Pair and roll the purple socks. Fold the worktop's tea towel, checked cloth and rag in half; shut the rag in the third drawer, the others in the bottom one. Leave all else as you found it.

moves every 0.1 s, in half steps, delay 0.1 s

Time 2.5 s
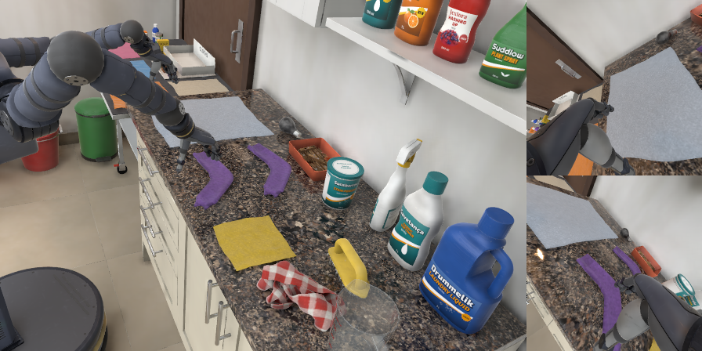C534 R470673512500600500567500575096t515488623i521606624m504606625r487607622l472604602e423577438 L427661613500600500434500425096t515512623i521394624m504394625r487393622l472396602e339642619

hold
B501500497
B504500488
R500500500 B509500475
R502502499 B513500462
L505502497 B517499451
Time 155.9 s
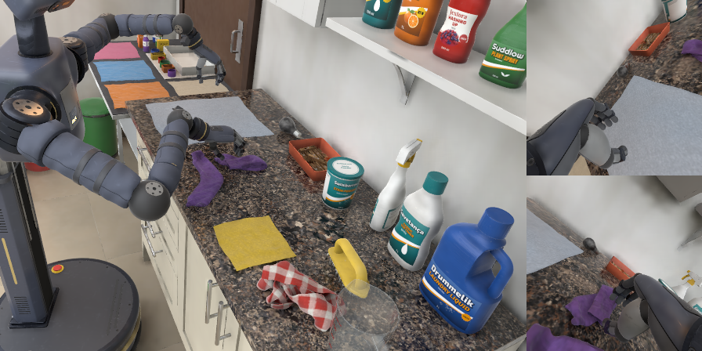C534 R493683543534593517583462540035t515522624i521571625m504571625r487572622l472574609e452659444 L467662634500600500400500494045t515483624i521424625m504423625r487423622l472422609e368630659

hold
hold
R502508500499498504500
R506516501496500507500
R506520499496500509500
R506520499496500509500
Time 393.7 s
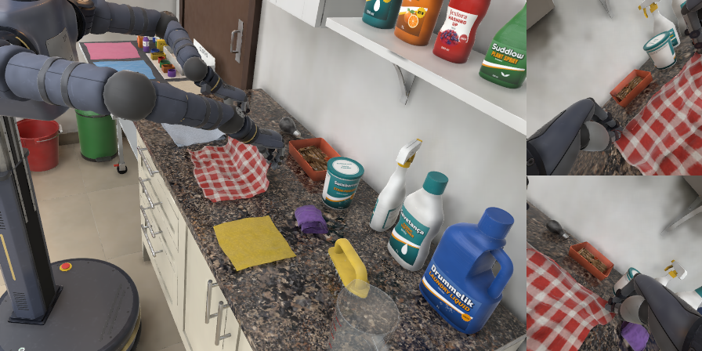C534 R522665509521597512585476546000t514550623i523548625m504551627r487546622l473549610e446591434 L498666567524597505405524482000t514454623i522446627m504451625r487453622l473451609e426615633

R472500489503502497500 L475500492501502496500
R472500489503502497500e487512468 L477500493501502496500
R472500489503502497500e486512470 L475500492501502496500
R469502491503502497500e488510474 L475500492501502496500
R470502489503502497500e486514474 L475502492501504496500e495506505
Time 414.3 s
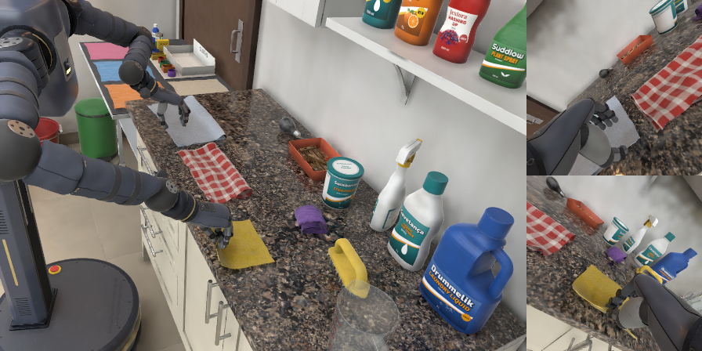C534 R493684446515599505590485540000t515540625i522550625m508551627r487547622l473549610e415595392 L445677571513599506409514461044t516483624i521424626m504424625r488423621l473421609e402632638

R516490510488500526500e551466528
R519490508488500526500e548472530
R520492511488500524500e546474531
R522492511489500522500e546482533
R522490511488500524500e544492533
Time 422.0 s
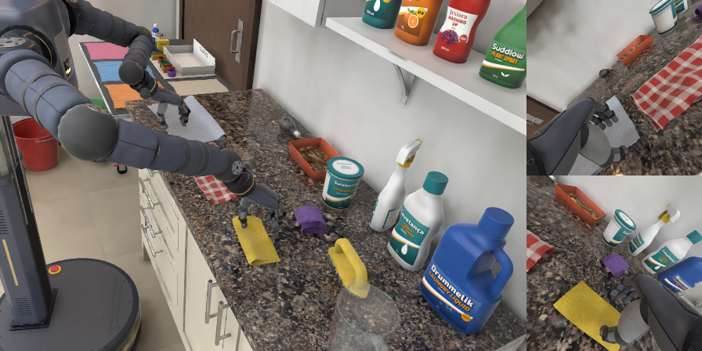C534 R517679459501600498591500541058t515510624i521583625m504583625r488583621l472585609e437596407 L445677571513599506409514461044t516483624i521424626m504424625r488423621l473421609e402632638

R474514498501512506500
R470518495501514504500
R474518496501510504500
R481520495501506502500
R485522494
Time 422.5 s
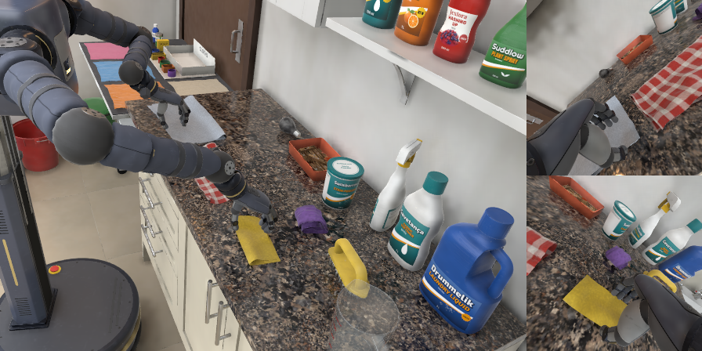C534 R511683458497600499595503532058t515510624i521583625m504583625r488583621l472585609e434597405 L445677571513599506409514461044t516483624i521424626m504424625r488423621l473421609e402632638

R487524495
R489524495
R491522496
R495518497
R498516500
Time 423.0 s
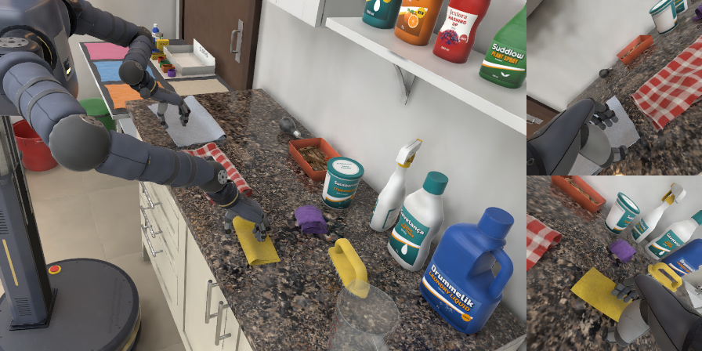C534 R508689457497600499595503531058t515510624i521583625m504583625r488583621l472585609e433600404 L445677571513599506409514461044t516483624i521424626m504424625r488423621l473421609e402632638

R500514502
R500510500e507498506
R500508498
R499504498
R494502499
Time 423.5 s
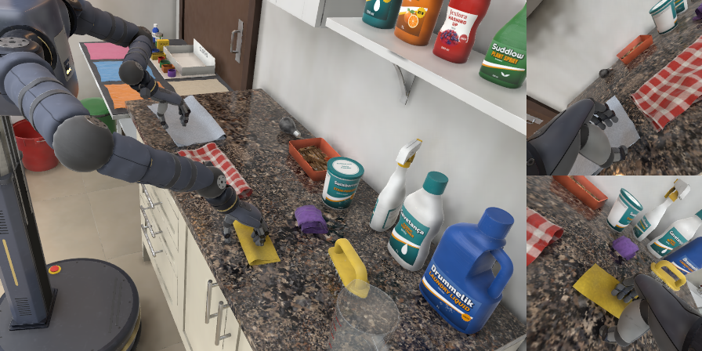C534 R508693457497600499595503532058t515510624i521583625m504583625r488583621l472585609e435601405 L445677571513599506409514461044t516483624i521424626m504424625r488423621l473421609e402632638

R491500496
R489500495
R485500494
R483498494500498500500
R479498491
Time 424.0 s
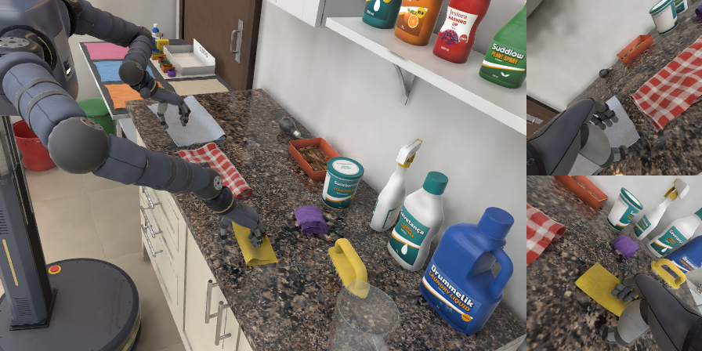C534 R505693455497600499595503532058t515510624i521583625m504583625r488583621l472585609e432601403 L445677571513599506409514461044t516483624i521424626m504424625r488423621l473421609e402632638

R476500488500498500500
R474500488
R474500490
R483500494
hold
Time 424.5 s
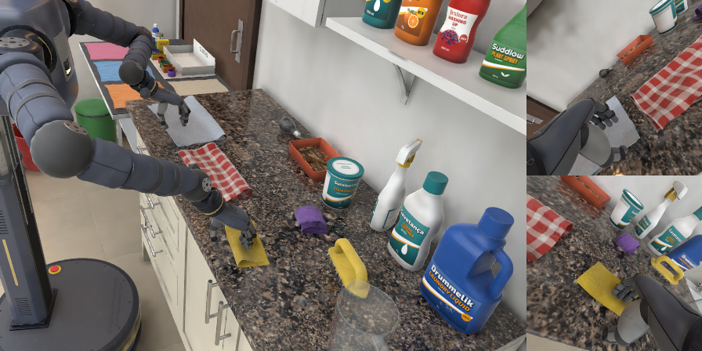C534 R498693453497600499594503533058t515510624i521583625m504583625r488583621l472585609e427601399 L445677571513599506409514461044t516483624i521424626m504424625r488423621l473421609e402632638

hold
hold
hold
hold
R491500496500498500500
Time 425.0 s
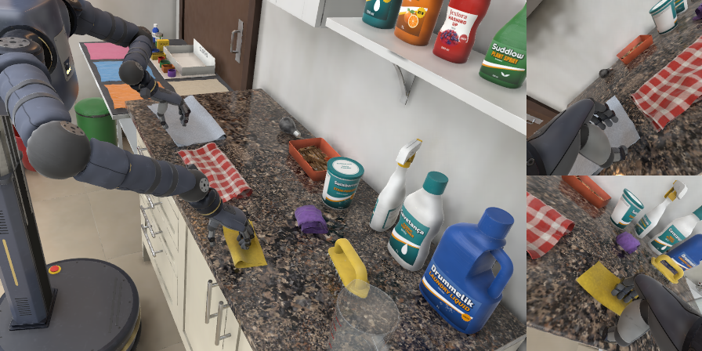C534 R498693453497600499594503533058t515510624i521583625m504583625r488583621l472585609e427601399 L445677571513599506409514461044t516483624i521424626m504424625r488423621l473421609e402632638

R483500492
R480500489
R479500491500498498500
R479502491
R479502491501498496500
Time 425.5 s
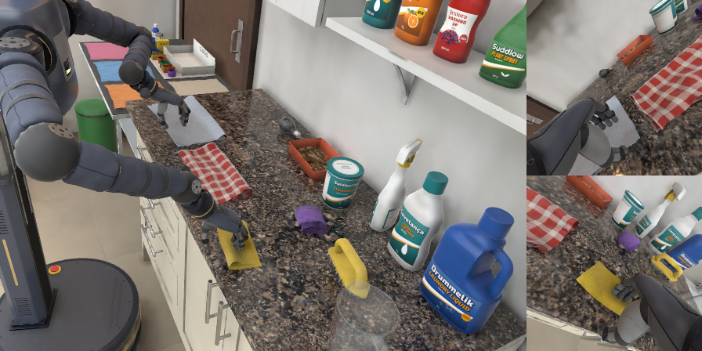C534 R493693450498600499594502534058t515510624i521583625m504583625r488583621l472585609e422601396 L445677571513599506409514461044t516483624i521424626m504424625r488423621l473421609e402632638

R481504492505498489500
R482506490508496481500
R480508489509496478500
R479508491510498476500
R481510492510498476500
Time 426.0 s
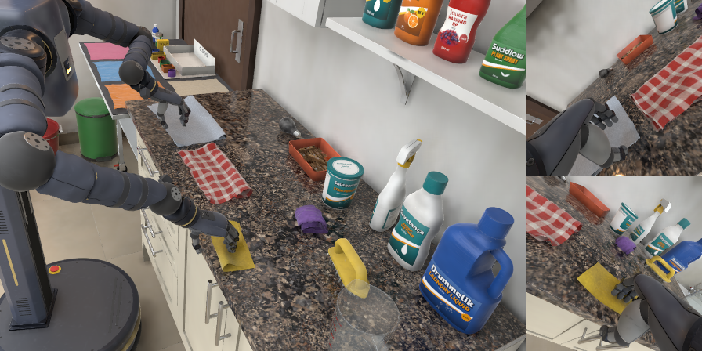C534 R489695448514599506592485536058t515510624i521583625m504583625r488583621l472585609e412604391 L445677571513599506409514461044t516483624i521424626m504424625r488423621l473421609e402632638

R483510492510498476500
R485508492510498476500
R485508494509498478500
R485508492509498478500
R485510492510496476500e482520498
